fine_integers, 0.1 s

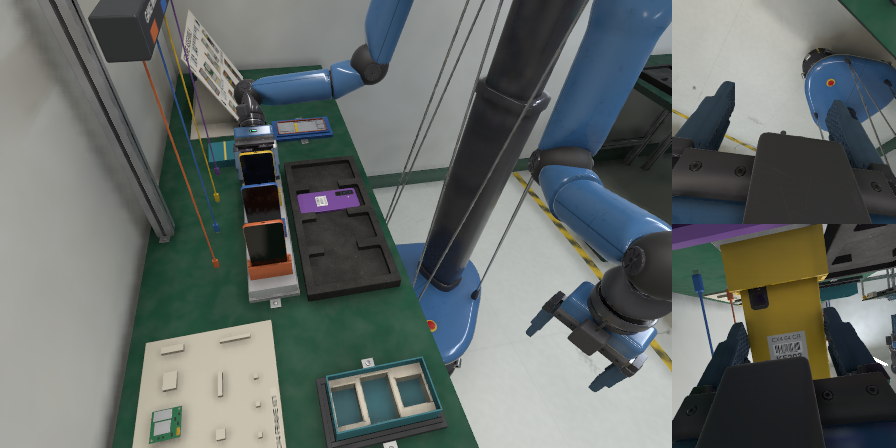R 497 -237 129, 36 78 -51, -91 42 -1, 76. L 346 460 182, 0 0 -100, 0 -100 0, 94. Base. Camera 778 426 713, -42 -53 -73, -80 60 3
49722,-23673,12897,-11772,18284,6667,7637,34556,46010,18217,-31412,-23,-17,9400,0,0,0

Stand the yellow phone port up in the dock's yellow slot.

49736,-23672,12568,-11770,18281,6649,6668,34528,46035,18213,-31414,-22,-24,9400,1,-2,-2
